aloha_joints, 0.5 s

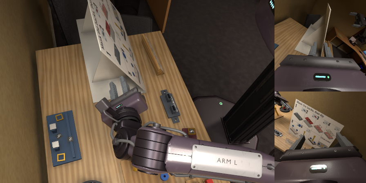R joints -27 64 54 140 -57 -2 -110, 468 -261 1169, 80 44 -41, 58 -73 36, 110. L joints 64 47 -60 68 -59 48 -116, 607 143 1037, 10 -96 -28, -83 -23 50, 23. Torso joints 738. Base. Camera 626 519 1607, -10 -52 -85, -99 9 7
[1.113, 0.824, -1.050, 1.185, -1.032, 0.835, -2.031, 0.21, -0.471, 1.123, 0.947, 2.446, -0.997, -0.034, -1.913, 1.00, 0.738, 0.000, 0.000, 0.000]

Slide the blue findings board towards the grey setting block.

[0.974, 0.945, -0.926, 1.542, -0.850, 0.078, -1.593, 0.21, -0.470, 1.125, 0.945, 2.443, -0.995, -0.035, -1.913, 1.00, 0.738, 0.000, 0.000, 0.000]
